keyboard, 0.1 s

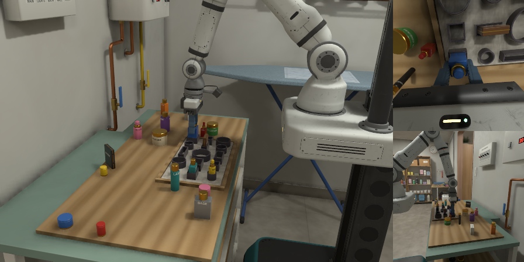R -1 473 1222, 0 100 0, -21 0 -98, 32. Base. Camera 544, 1 37 93, 100 -2 0

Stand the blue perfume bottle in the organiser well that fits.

> a1 f3 z15
